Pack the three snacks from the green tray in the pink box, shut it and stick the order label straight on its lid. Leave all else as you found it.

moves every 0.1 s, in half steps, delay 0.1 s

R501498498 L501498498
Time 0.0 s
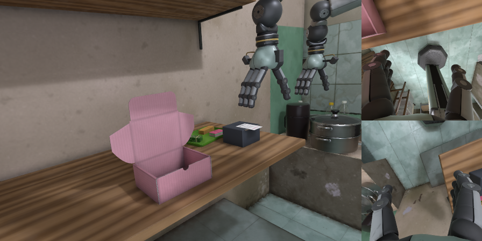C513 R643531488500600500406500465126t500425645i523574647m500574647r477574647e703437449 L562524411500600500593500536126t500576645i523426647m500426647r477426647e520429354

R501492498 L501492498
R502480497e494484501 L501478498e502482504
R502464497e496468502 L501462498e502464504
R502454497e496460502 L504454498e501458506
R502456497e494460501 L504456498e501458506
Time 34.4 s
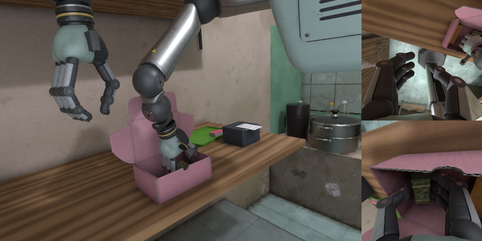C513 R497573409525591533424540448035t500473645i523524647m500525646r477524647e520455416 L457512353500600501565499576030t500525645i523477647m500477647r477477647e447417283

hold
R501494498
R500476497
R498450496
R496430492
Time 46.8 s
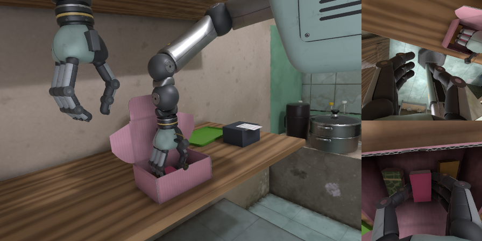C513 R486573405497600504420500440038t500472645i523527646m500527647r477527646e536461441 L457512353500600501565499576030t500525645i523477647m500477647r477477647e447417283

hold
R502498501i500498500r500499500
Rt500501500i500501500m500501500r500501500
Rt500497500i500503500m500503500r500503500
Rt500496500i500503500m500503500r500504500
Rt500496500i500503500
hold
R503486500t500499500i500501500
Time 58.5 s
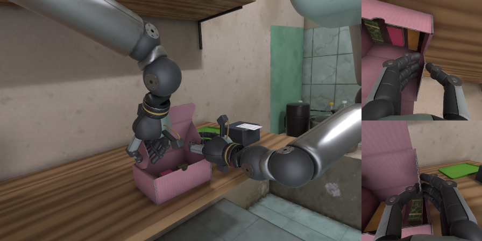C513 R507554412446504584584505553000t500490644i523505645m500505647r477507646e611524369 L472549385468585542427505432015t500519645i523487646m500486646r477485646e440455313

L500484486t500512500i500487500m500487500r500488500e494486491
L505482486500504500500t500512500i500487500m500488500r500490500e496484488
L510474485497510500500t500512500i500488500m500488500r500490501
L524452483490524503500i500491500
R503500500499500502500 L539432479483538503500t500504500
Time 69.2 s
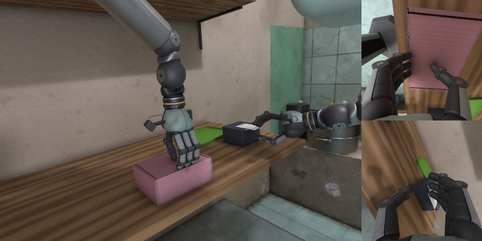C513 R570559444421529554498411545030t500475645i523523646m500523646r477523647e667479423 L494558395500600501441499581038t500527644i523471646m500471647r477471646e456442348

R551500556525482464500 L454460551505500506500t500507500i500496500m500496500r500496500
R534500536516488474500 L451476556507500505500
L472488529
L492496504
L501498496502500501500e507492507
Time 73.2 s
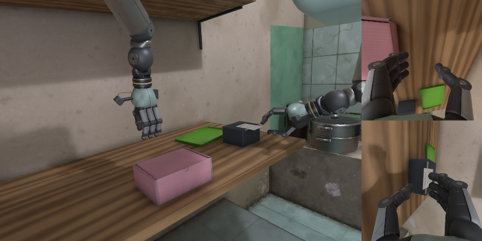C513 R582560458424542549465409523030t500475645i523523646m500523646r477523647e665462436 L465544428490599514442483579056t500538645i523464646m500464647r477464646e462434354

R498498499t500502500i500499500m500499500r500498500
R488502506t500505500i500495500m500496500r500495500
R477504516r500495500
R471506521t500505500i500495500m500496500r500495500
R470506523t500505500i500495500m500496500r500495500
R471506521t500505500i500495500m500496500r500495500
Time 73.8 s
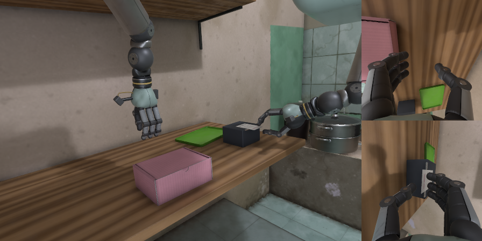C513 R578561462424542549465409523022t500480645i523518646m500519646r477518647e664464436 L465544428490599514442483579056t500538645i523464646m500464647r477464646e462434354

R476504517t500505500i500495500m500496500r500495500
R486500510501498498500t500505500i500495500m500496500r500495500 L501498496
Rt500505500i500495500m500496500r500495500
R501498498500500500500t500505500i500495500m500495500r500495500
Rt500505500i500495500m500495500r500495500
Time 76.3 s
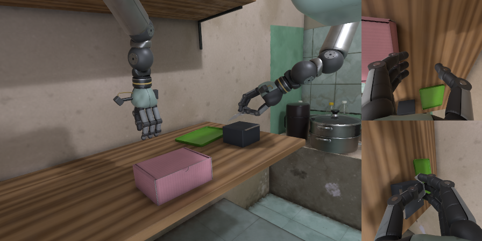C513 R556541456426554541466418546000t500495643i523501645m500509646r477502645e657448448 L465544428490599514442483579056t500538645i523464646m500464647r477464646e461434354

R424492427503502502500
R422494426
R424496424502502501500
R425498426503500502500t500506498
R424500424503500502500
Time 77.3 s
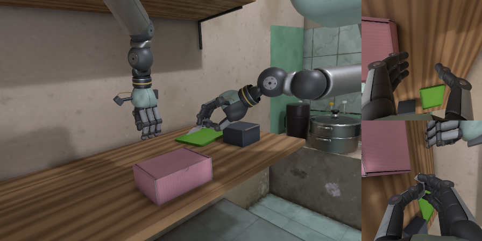C513 R513540417426549546470415543000t500495644i523501645m500509647r477501645e641515398 L465544428490599514442483579056t500538645i523464646m500464647r477464646e461435354

R424506427503502502500
R433510436i500499500m500490496r500499500e420526437
R443516443
R465526466502500501500
R486536485
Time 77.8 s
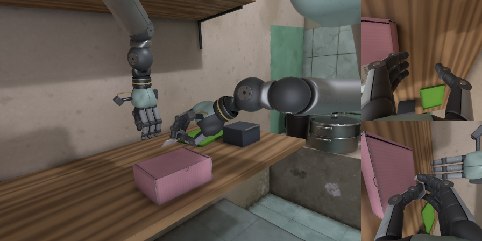C513 R493544398426547548472413542000t500495644i523500645m500509647r477500645e618524377 L465544427490599514442483579056t500538645i523464646m500464647r477464646e462435354

R499538494
R505534496
R509530491
R509526487
R507514490
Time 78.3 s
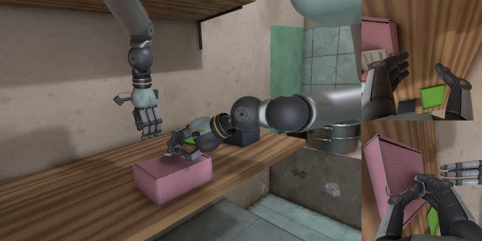C513 R493554396426547548472413541000t500495644i523500645m500509647r477500645e619524377 L465544428490599514442483579056t500538645i523464646m500464647r477464646e462435354

hold
hold
hold
hold
L518510485
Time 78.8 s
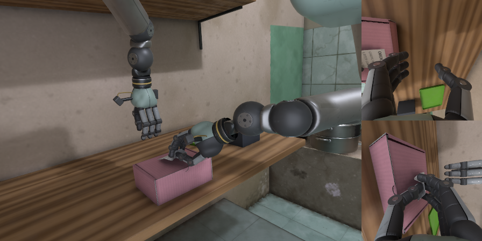C513 R493555396426547548472413541000t500495644i523500645m500509647r477500645e619524377 L465544427490599514442483579056t500538645i523464646m500464647r477464646e462435354

L536522469e493502493
L550530457
L551534452
L543536459
L528534471
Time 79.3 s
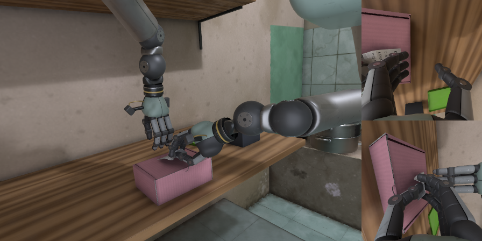C513 R493555395426547548472413541000t500495644i523500645m500509647r477500645e619524377 L476551418490599514442483579056t500538645i523464646m500464647r477464646e460437352

L514528483
L506518492
L502514497
Rm500489495r500499499 L502514497
L502512497r500499501
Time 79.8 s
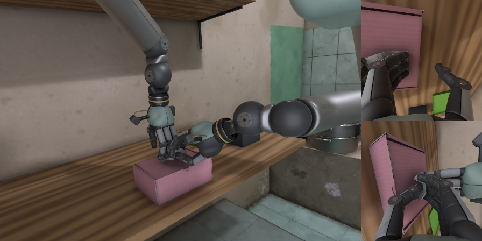C513 R493555396426547548472413541000t500495644i523500645m500508647r477501645e619524377 L478557416490599514442483579055t500538645i523465646m500465646r477465646e460441352

Li500498501
Lm500496501
Lr500496501
Rt500505498m500492497r500499500 Li500496502
R501498498t500502499m500497499 L501510496m500495502r500495502
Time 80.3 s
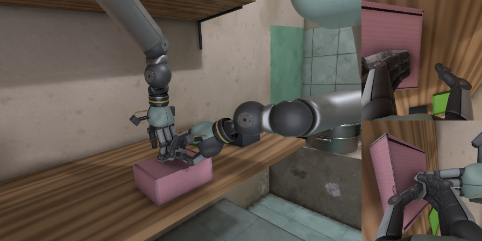C513 R493555395426547548472413541000t500495644i523500645m500508647r477501644e619524377 L478557416491599513442484579054t500538645i523466646m500466646r477467646e460441352

R501496498t500499500m500501500r500501500 L501512496i500495502r500494502
R501496498i500501500 Lm500494502
R501496498t500499500i500502500m500501500r500502500 Li500494501r500494501
R501496498t500499500m500501500
R502496497t500497500i500504500m500503500r500503500 Li500494501
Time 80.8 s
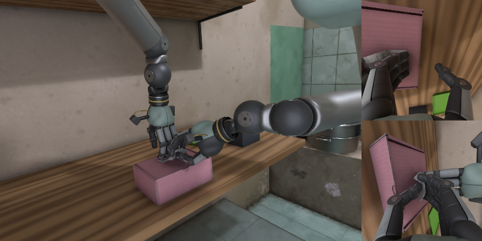C513 R493554395426547548472413541000t500493644i523501645m500510647r477502644e619524377 L478557416491599513441484579056t500538645i523465647m500465647r477464647e460441352

Rt500492500i500510501m500506500r500508501 Lm500494501r500495501
R502498497t500488500i500512502m500507500r500511502
R502498497t500488500i500510502m500504500r500510502
R502498497t500490500i500506501m500501500
R502498497t500493500i500504500r500504500e498494503
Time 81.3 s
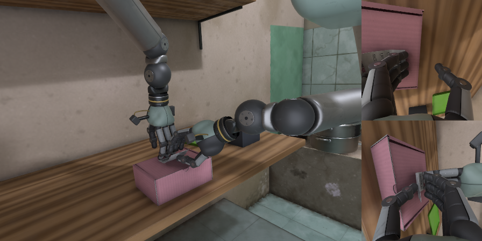C513 R494554395426547548472413541016t500482644i523513646m500516647r477513646e620524376 L478557416491599513441484579056t500538645i523464647m500464647r477464647e460441352

R503500495t500496500i500502500r500502500 Lm500495500
R502500494t500499500
R502500494t500501500 Li500496500
R502498494t500503500
R505498493t500504500
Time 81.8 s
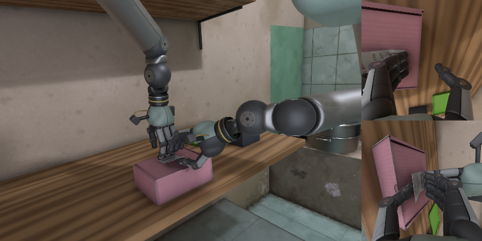C513 R494554394426547548472413541021t500477645i523515646m500516647r477515646e620523376 L478557416491599513441484580057t500538645i523463647m500463647r477463647e460441352

R503498495t500504500
R502498497t500504500
R502500497t500504500 Lr500496501
R502500497
R502500497 Lr500497501
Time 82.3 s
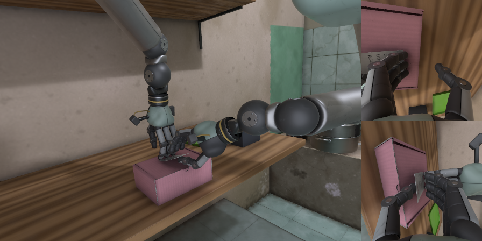C513 R495554393426547548472413541015t500483645i523515646m500516647r477515646e620523376 L478557416491599513441484579057t500538645i523463646m500463646r477464647e460441352

R502498497
R502498497 Li500497501m500496501
hold
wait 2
R501500498
R502500497
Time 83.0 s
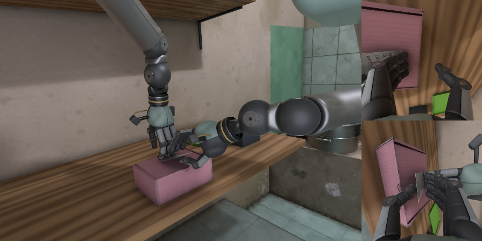C513 R495554392426547548472413541014t500484645i523515646m500516647r477515646e621523375 L478557416491599513441484579057t500538645i523464646m500464646r477464647e460441352

Rt500499500
R502498497
R502498497 Lm500496501
R502500497
hold
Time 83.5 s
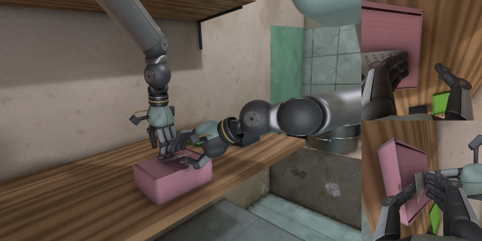C513 R496554392426547548472413541015t500483645i523515646m500516647r477515646e621523375 L478557416491599513441484579057t500538645i523464646m500464647r477464647e460441352

hold
hold
R502498497
hold
R502500497
R502500497t500499501
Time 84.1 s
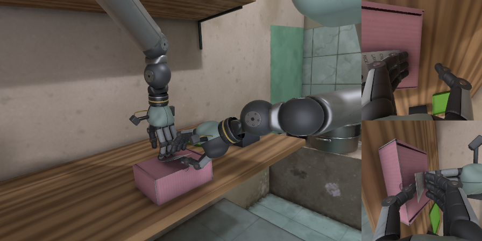C513 R496554391426547548472413541015t500483645i523515646m500516647r477515646e621523375 L478557416491599513441484579057t500538645i523464646m500464647r477464647e460441352

hold
R502498497
hold
hold
hold
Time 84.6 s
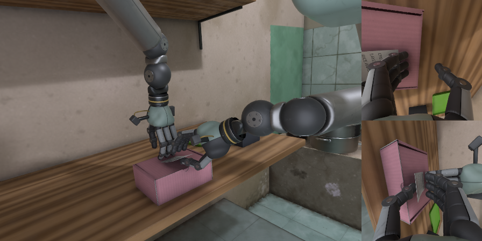C513 R497554391426547548472413541016t500482646i523515646m500516647r477515646e622523374 L478557416491599513441484579057t500538645i523464646m500464647r477464647e460441352

R501500498t500501499
R502500497
hold
R502498497
R502498497
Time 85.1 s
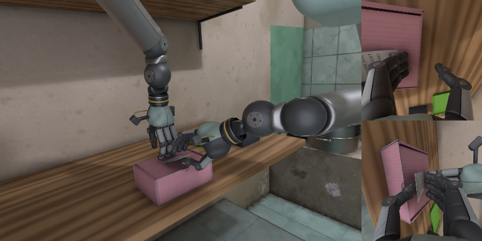C513 R497554390426547548472413541015t500483645i523515646m500516647r477515646e622523374 L478557416491599513441484579057t500538645i523464646m500464647r477464647e460441352

R502498497
hold
R501500498
hold
hold
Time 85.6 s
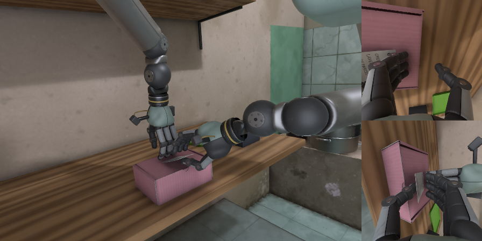C513 R497554390426547548472413541015t500483645i523515646m500516647r477515646e622523374 L478557416491599513441484579057t500538645i523464646m500464647r477464647e460441352

L498498499t500502500i500495502m500494501r500495501
L494484505t500505500i500490501m500490501r500490500
L485478519498500499500t500508500i500487500m500488500r500488499
R503498500 L477478530493500495500t500511500i500491499r500491499
R498498503 L473484535492500494500t500512500i500492499m500493499r500492500
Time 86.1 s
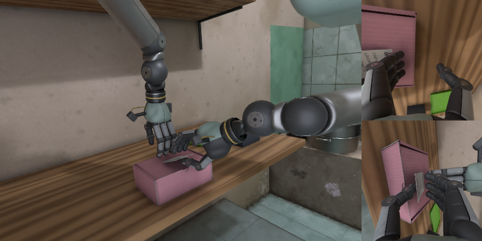C513 R497554390426547548472413541015t500483645i523515646m500516647r477515646e622523374 L475554420492599511441487580075t500544645i523452647m500452647r477453647e461440354

R493500510 L472488537492500494500t500513499i500493499m500493499r500492500
R489500512 L474492533492500494500t500512499i500492499m500491499r500491500
R489500512 L478492528493500495500t500508500i500494500m500493500
R490498510 L488494514t500505500
R491498509
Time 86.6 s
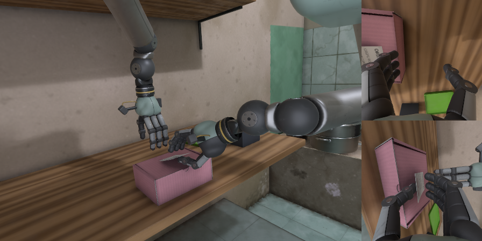C513 R494554393426547548472413541015t500483645i523515646m500516647r477515646e620523375 L469551428497600504441495581098t500558645i523443647m500443647r477443647e467441359

R491500509 L501498498
R490500510 L501498498500500500500
R493498507
hold
hold
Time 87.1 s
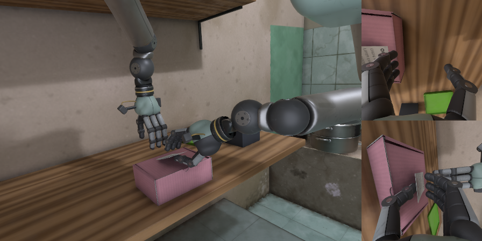C513 R492554396426547548472413541015t500483645i523515646m500516647r477515646e618524377 L469551428497600504441495581100t500559645i523442647m500442647r477442647e468441360

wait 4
L500498497
hold
hold
hold
L515502481
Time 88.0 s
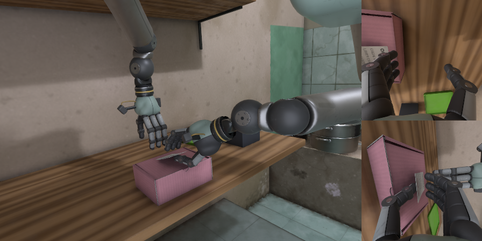C513 R492554396426547548472413541015t500483645i523515646m500516647r477515646e618524377 L469551428497600504441495581100t500559645i523442647m500442647r477442647e468441360

Rt500499501 L526508467
L526516467
L520520475
L510520485
L505518493
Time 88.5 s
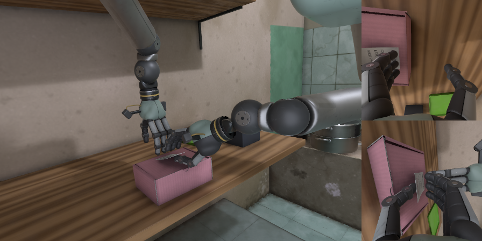C513 R492554396426547548472413541016t500482646i523515646m500516647r477515646e618524377 L473555422497600504441495581100t500559645i523442647m500442647r477442647e464442357

L502516497
Rt500501499 L501512498
L501508498
L502506497m500501500
R500498500t500502499 L503494495r500501500
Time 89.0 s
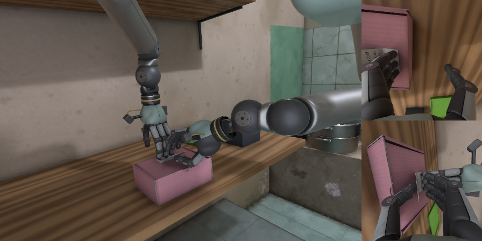C513 R492554396426547548472413541016t500482645i523515646m500516647r477515646e618524377 L474558421498600503441496581101t500559645i523441647m500441647r477441646e465444357

R499498502 L506484492
L509484484
L514494480
L510504485
L505510493
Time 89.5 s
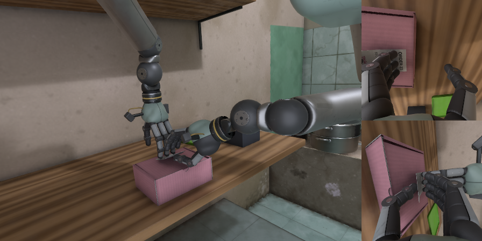C513 R492554396426547548472413541015t500483645i523515646m500516647r477515646e618524377 L476556418497600504441495581100t500560645i523442647m500442646r477442646e463442355

L502514497
L503514500
L501512498
hold
hold
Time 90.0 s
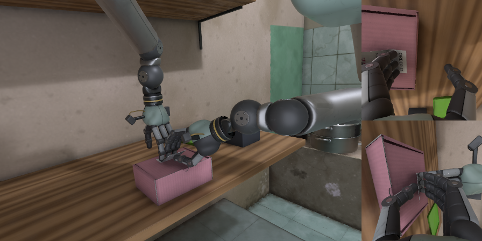C513 R492554396426547548472413541015t500483645i523515646m500516647r477515646e618524377 L476558418498600503441496581101t500560645i523442646m500441646r477442646e463444356

L502510497
L502512497r500500501
Lm500501501
R502500497 Lm500502501
R503500495
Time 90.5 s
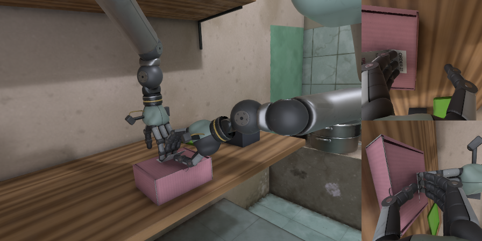C513 R492554396426547548472413541015t500483645i523515646m500516647r477515646e618524377 L476558418498600502441497581101t500560645i523442646m500441646r477442646e464444356

R503498495
R503498495t500501500 Li500501500
R505498493t500501500
hold
R505496493t500501499
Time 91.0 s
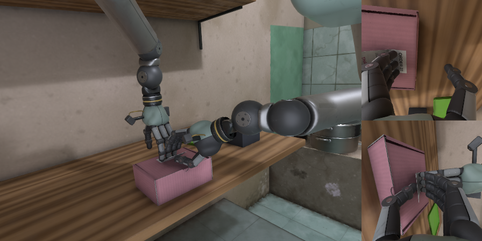C513 R492554396426547548472413541016t500482646i523515646m500516647r477515646e619524376 L476558418499600502441497581101t500560645i523442646m500441647r477442647e463444356

hold
R505496493t500502499 Li500502501m500503501r500501501
R505498493
R505498493
R502498497t500501500
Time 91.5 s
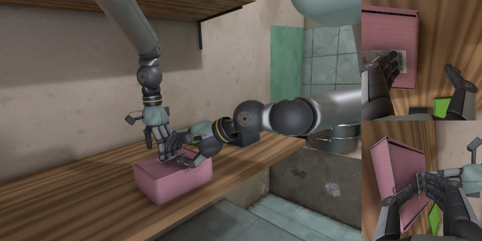C513 R493554394426547548472413541015t500483645i523515646m500516647r477515646e619524376 L476558418499600502441497581101t500560645i523442647m500442647r477442647e463444356

R501498498 Lm500503500
R502500497 Li500501500
hold
R502498497
R502498497
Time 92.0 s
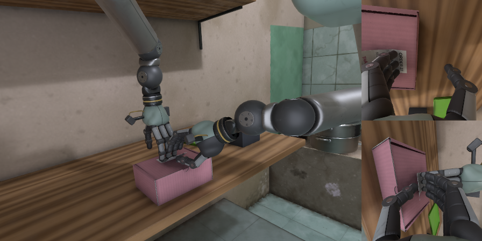C513 R494554394426547548472413541015t500483645i523515646m500516647r477515646e619523375 L476558418499600502441497581100t500560645i523442647m500443647r477442647e463444356

hold
Lr500501500
Lr500501500
Lr500501500
Rt500498500i500502500m500501500r500502500 Lm500501501r500500501
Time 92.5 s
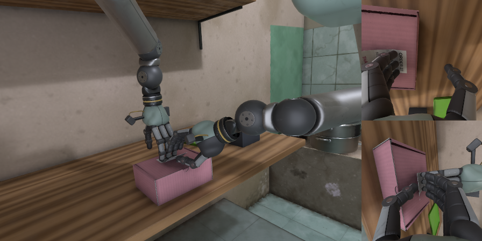C513 R494554393426547548472413541015t500483645i523515646m500516647r477515646e620523375 L476558418499600502441497581100t500560645i523442646m500443646r477442646e463444356

R504498498t500495500i500505500m500505500r500505500 Lr500500501
R505498496t500491500i500509500m500508500r500509500
R505500493t500489500i500511500m500511500r500511500
R506500492 Lr500501500
R511496488
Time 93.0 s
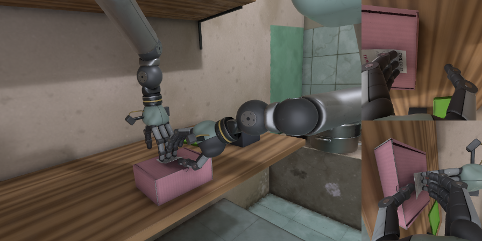C513 R494554393426547548472413541032t500474645i523524646m500524647r477525646e620523375 L476558418499600502441497581100t500560645i523442646m500442647r477442647e463444356

R519492487
R538484502499494502500e540492530
R554478523498488506500 L501510498i500501501e501496498
R565474536497486508500 L502498497e497490498
R569470541497486508500 L506488492
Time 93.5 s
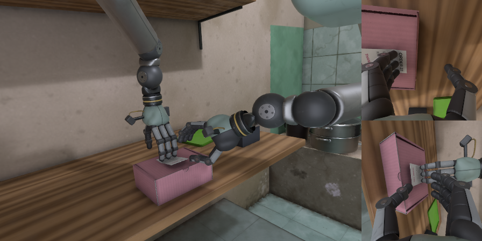C513 R504550394422545543472413541039t500471645i523528646m500528647r477528646e630521381 L476558418499600502441497581100t500560645i523442647m500443647r477442647e464444356

R567470540497484508500 L508488486
R570470537497484508500 L507496480m500499500
R570470537499486509500 L506510485i500499499
R568472538499486509500 L503516492m500499499
R567472540497486508500 L502512497
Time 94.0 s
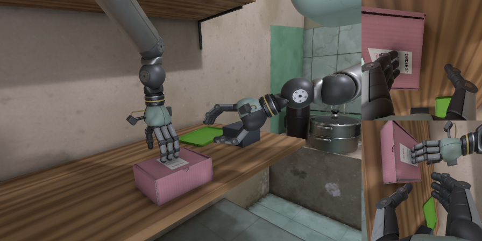C513 R523542405414541531473412539039t500471645i523528646m500528647r477528646e652504408 L478558415497600504441495580100t500560645i523442647m500443647r477442647e461442354

R564472538498486506500 L502508497m500499500
R548478529499488504500 L506498495r500499500
R532484517499492504500 L510488492
R515492506500496503500 L511488488
R507496497 L513498485
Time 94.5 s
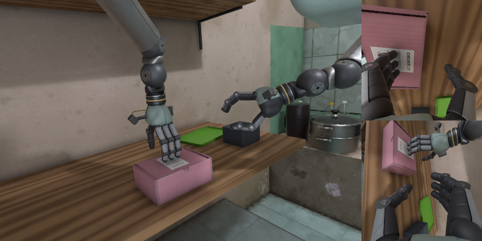C513 R536536413409537520472412538039t500471645i523528646m500528647r477528646e662478430 L479557414497600504441495581101t500560645i523442646m500442647r477442646e461442353

L511510488
R500500497 L505516493
L502512497
L502508497
L502498494
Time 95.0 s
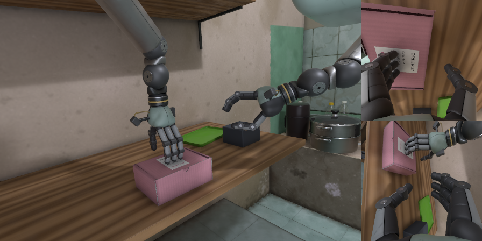C513 R537536413409537520472412538039t500471645i523528646m500528647r477528646e662478430 L481558413498600503441496581101t500560645i523442646m500442646r477442646e461443353

L504488488
L503488482
L505498479
L506510485
L503516492
